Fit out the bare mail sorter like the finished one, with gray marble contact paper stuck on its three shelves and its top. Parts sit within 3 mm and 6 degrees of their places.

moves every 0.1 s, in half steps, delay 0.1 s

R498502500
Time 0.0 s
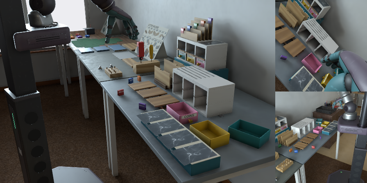C521 R482550535500600500579500561096t515488623i521606624m504606625r487607622l472604602e445449584

B503503495
B511512482
B523523465
B534533450
B540538441
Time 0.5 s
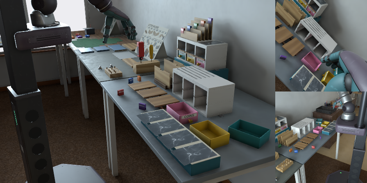C521 R480551536500600500583500555096t515488623i521606624m504606625r487607622l472604602e445449587

B541540438
B538537442
B532531452
B522521466
B510510483
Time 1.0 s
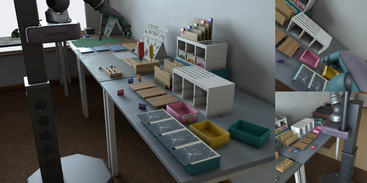C521 R475550545500600500593500537096t515488623i521606624m504606625r487607622l472604602e451449600

hold
hold
hold
hold
hold
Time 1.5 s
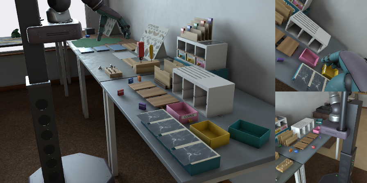C521 R474551544500600500593500536096t515488623i521606624m504606625r487607622l472604602e452449601

hold
hold
hold
R498504501
R498510501e493504505
R498524501e493516505
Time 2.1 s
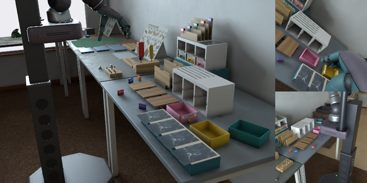C521 R475551545500600500593500536096t515488623i521606624m504606625r487607622l472604602e452449602

R498538501e494530507
R498550501e495542504
R498562501e499550503
R498564501e498552501
R498562501e497550503
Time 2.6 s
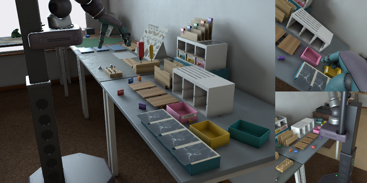C521 R475560545500600500593500536096t515488623i521606624m504606625r487607622l472604602e453456601

R498556501e493548505
R498554501e493548505
R498554501e493548505
R498556501e493548505
R498556501e493548505
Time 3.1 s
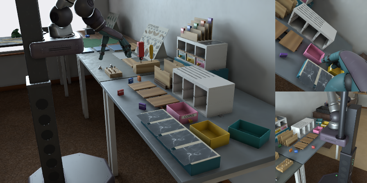C521 R475572545500600500593500536096t515488623i521606624m504606625r487607622l472604602e453468601

R498556501e494548507
R498554501e492546508
R498554501e494548507
R498554501e492546508
R498554501e494548507
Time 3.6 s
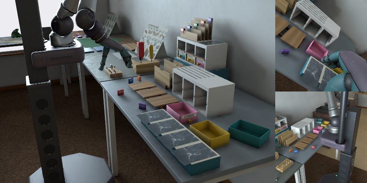C521 R475583545500600500593500536096t515488623i521606624m504606625r487607622l472604602e453480601

R498554501e492546508
R498550501e490546508
R498540501e488540512
R498526501e489524511
hold
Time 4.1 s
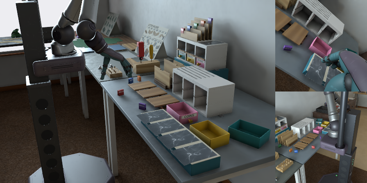C521 R475593545500600500593500536096t515488623i521606624m504606625r487607622l472604602e453491601

hold
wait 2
Rr500499500
Ri501500500m501500500r500480501l501492504
Ri502500500m502500500r501448487l503463506
Rr502436457l507439486
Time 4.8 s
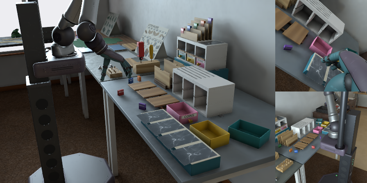C521 R475594545500600500593500536096t515488623i522605624m504606625r487596623l472600605e452492602

Ri502500500r502456447l507444457
Rr502484459l505472452
Rr501498485l501496470
Rr500500498l500501493
R502502504t500505501i500493501m500494500r500500497l500500497
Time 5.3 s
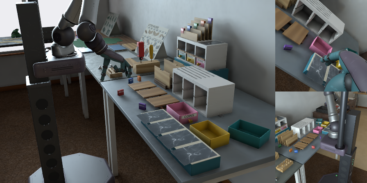C521 R475594545500600500593500536096t515488623i524605624m506606625r490540569l479539561e452492602

R514506522500500494500t500512501i500485501m500488500l500500498
R529512549497500488500t500512501i500486501m500488500
R547520578497500482500t500513500i500489500m500488500
R558524597495500478500t500512500i500489500m500488500
R564526608495500478500t500513500i500489500m501488500
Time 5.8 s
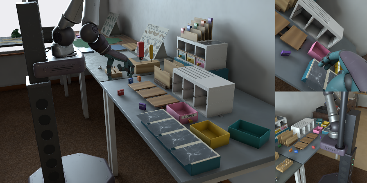C521 R481596553507600499593494536072t515503624i524589626m506592625r490540566l479539560e451491605

R566526613495500478500t500513500i500489500m501488500
R565524616496500480500t500512500i500488500m500488500
R565524616497500482500t500510500i500488500m500488500
R564522617498500486500t500509500i500494500m500488500
R564520617499500487500t500508500i500494500m500495500
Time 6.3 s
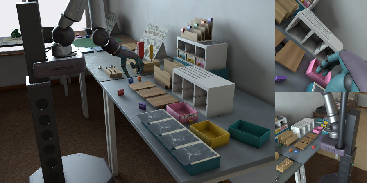C521 R496601577521598496591482536036t515520624i524570626m506573625r490540566l479539559e447487615

R564518617499500487500t500503500m500496500
R564518618498498490500t500503500m500498500
R564516618499498492500t500505499i500496499m500495499r500500499
R562516619500500494500t500502500i500500499m500499500
R562514619500500496500i500501500
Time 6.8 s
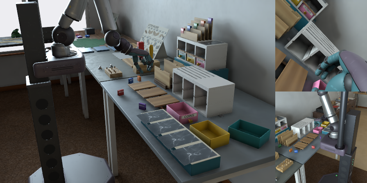C521 R510604602528596495590476537022t515528624i524565625m506565625r490540566l479539559e447487625

R561512620
R562510619e490506558
R562508619502500499500e490508558
R561508620503500501500e493510555
R561508620502500506500e494510548
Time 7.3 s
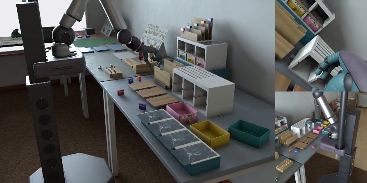C521 R524606627529596495589475537024t515527624i524567626m506566625r490540566l479539559e447489638

R561508620503500507500
R561506620503500507500
R561506620504500509500
R561504620505498511500
R562504619505498513500
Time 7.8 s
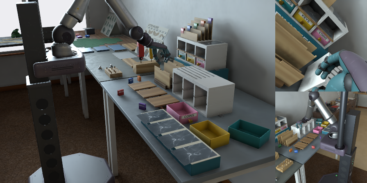C521 R537607653523597497591480536024t515527624i524567626m506566625r490540566l479539559e449493648

R562504619504498514500
R562506617504500516500
R558504613505500517500
R551502596507500517500
R540500576507500512500
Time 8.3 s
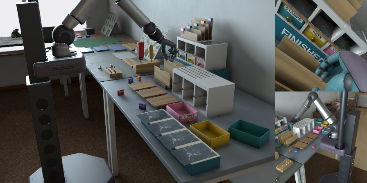C521 R549609678511599500592490537024t515527624i524567626m506566625r490540566l479539559e459499643

R525500546506500508500
R510502524
hold
hold
hold
hold
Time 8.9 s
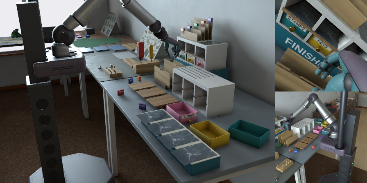C521 R553609687506600503593493537024t515527624i524567626m506566625r490540566l479539559e467505637

hold
R497504497
hold
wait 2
R498516496
R498530494
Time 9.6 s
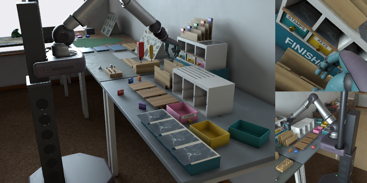C521 R553609686506600503593493537024t515527624i524567626m506566625r490540566l479539559e467505637

R498544494
R498546496499502498500
R498546496
R497540499
R497528499500500500500
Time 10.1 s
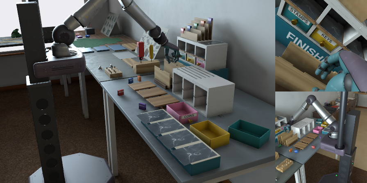C521 R553617686507600502593493536024t515527624i524567626m506566625r490540566l479539559e468508642

hold
hold
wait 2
Rt500505500i500494500m500495500
hold
Rt500505500i500494500m500495500
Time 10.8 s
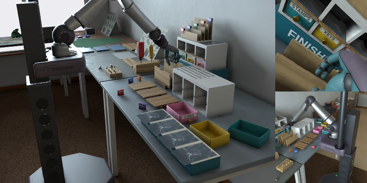C521 R553620686507600502593493536023t515528624i524566626m506566625r490540566l479539559e469510644

Rt500504500i500494500m500494500
Rt500504500i500494500m500495500
Rt500504500i500494500m500494500
Rt500505500i500493500m500494500
Rt500505500m500494500
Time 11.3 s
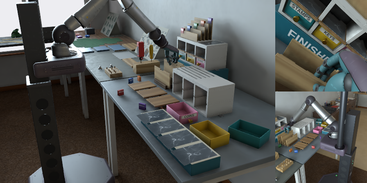C521 R553620686507600502593493536006t515535624i524556626m506557626r490540566l479539559e469510644

Rt500503499i499497499m500498499
Rt501510496i498495497m499497497r500501498l500500499
Rt502517493i498493496m499494495r500500497l501500497
Rt502518493i498492496m499493496
R499488498i498491497r500500497
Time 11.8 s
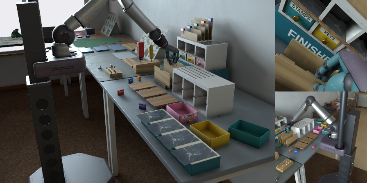C521 R553620686507600502593493536002t515537624i524553626m506554625r490540564l479539558e469510644

R499466498m500492496r500500497l501500498
R499436498l500500498
R497408499r500500497l500500498
R497386499l500500498
R497372499
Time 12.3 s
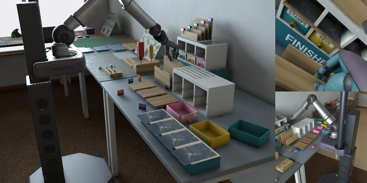C521 R554611686507600502593493536001t515538624i524553626m507554625r490540560l479539555e467505639

R498370490500500496500r500501498l500501498e459448437
R499374477503500486500e446446449
R507394449505502476500
R518424419507502469500m498492497r499501499l500501499
R532456394506502467500
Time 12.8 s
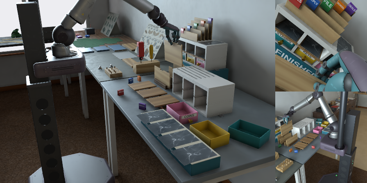C521 R554585683513599503592486536001t515538624i524553626m507554625r490541558l479540552e457494628

R542478381505502470500
R550488375505502474500i497491496r500501499l500501499
R556494375503502481500
R560498378500500489500
R563500381498500494500
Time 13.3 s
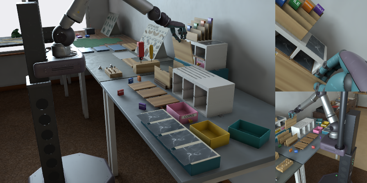C521 R564578659533594506588467533001t515538624i523553626m506554626r490542556l478542551e454491621

R566498384495502498500
R569496385494504502500
R563496396492504506500e533580371
R555500412492504508500e529574403
R537502439492502508500
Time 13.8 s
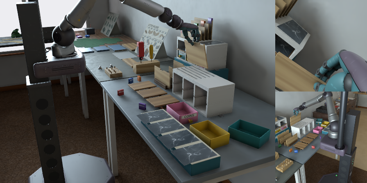C521 R578578635533594502589468534001t515538624i523553626m506554626r490542556l478542551e462504593

R519502468
hold
hold
hold
hold
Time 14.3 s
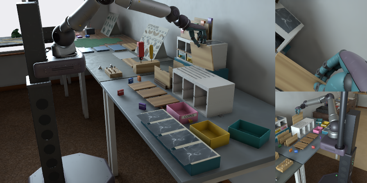C521 R583578626530595499590472534001t515538624i523553626m506554626r490542556l478542551e465511586

hold
hold
R497500503
R495498504
hold
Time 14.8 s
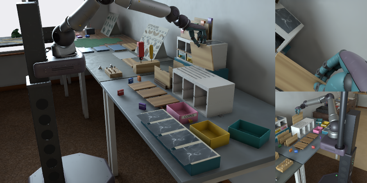C521 R583578627530595499590472534001t515538624i523553626m506554626r490542556l478542551e465511586

Rt501516494r500501499
hold
hold
R504510505498498496500
R508518508496496495500
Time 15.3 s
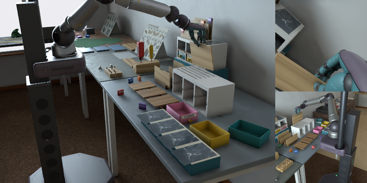C521 R583578627530595499590472534001t514538624i523553626m506554626r490543556l478542551e465510586

R508522508496496495500
R503520503
R496514500499498498500
R491512499500498500500
R496510500498498505500
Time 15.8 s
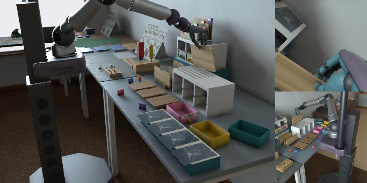C521 R585582628532595498588471536001t514538624i523553626m506554626r490543555l478542551e466512587

R500508506497498508500
R505508513496500510500
R503508518498502510500
R502508514501504508500
R500510506505504507500
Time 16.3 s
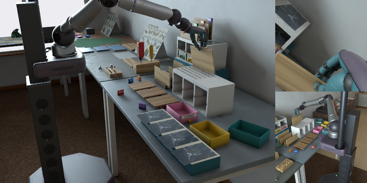C521 R585583629527596496590476537001t514538624i523553626m506554626r490543555l478542551e469514588

R503512497509502505500
R504514490510500504500
R508514488511498506500
R512514488508498508500
R517510495505500511500
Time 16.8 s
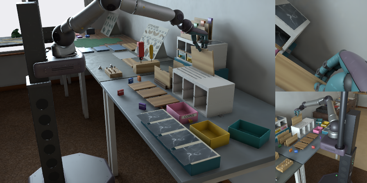C521 R586585628523597501591478535001t514538624i523553626m505554626r490543555l478542551e470519585

R517508499501500513500
R512504502
hold
Rt502515495i499491496m500492495
hold
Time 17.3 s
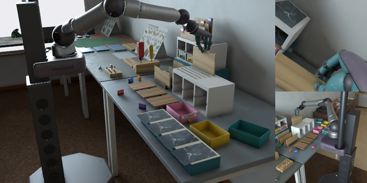C521 R589587628516599503592484535001t514538624i523553626m505554626r490543555l478542551e474525585

hold
R499502503500500500500t501508497i499496498m500496498
Rt499500500i499500500m500500501
Rt500498500i499502500m499502500
R496502502t500496500i499504500m499504500
hold
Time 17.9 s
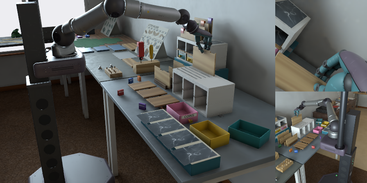C521 R589587628516599503592484535004t514536624i523555625m506555626r490543555l478542551e474525586

hold
Rt500501500i500503500m501502500r500499502l500500502
Rt500501500m501502500r500498506l501498505
R496490500i501502500r500499505l500498503
R490472498t501500500r500500505l501498505
